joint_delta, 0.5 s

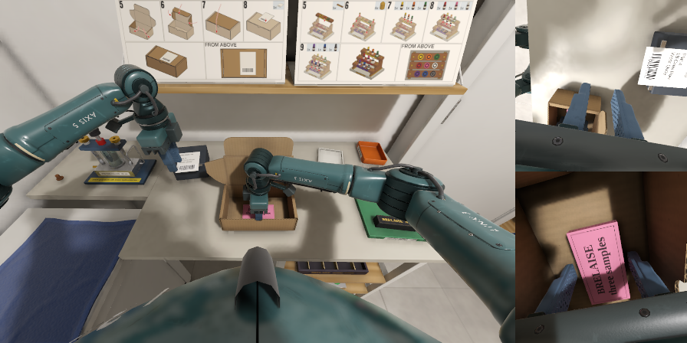R joints 64 13 -86 83 -115 85 -20, 446 -4 15, 0 0 -100, -100 0 0, 65. L joints 72 44 -64 94 -99 102 -45, 491 226 185, -2 -6 -100, 100 -1 -2, 28. Torso joints 455. Base. Head 0 46. Camera 110 0 544, 70 0 -72, 0 -100 0

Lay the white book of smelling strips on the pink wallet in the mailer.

R562550543602557577531500 L500500500500500500501500 B500500500 E500500
